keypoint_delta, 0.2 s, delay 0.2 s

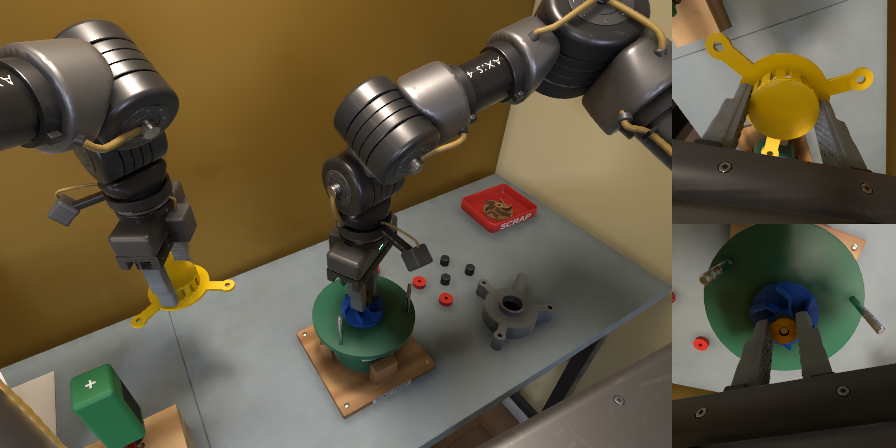R 20 486 412, 0 100 0, -52 0 -85, 22. L -229 412 387, 0 100 0, 3 0 100, 55. Camera 1432, -3 65 76, 100 4 0

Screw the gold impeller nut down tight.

R499501500460499517540499481 L500500500499500491500500510
